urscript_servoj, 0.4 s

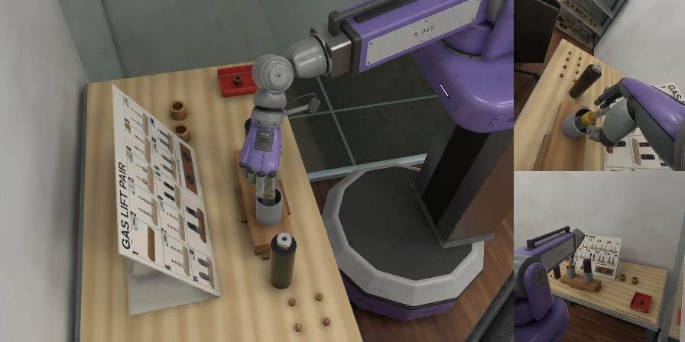R joints -13 84 25 33 -64 -64, 570 221 923, 0 0 -100, 38 92 0, 40, tips 15 20 122, 24 75 123, 6 74 123, -8 30 73, -18 31 64. Torso joints 680. Base. Camera 705 777 1709, -12 -60 -79, -98 20 -1
servoj([-0.2229, 1.4593, 0.025, 0.5803, -1.1191, -1.1241])
rq_move(146)
set_thumb([0.015, 0.020, 0.122])
set_index([0.024, 0.075, 0.123])
set_middle([0.006, 0.074, 0.123])
set_ring([-0.008, 0.030, 0.073])
set_little([-0.018, 0.031, 0.064])
set_torso([0.680])
set_base([0.000, 0.000, 0.0000])

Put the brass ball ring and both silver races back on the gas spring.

servoj([-0.2422, 1.6146, 0.025, 0.5399, -1.2412, -1.0175])
rq_move(145)
set_thumb([0.015, 0.020, 0.121])
set_middle([0.006, 0.075, 0.123])
set_ring([-0.008, 0.031, 0.077])
set_little([-0.018, 0.032, 0.071])
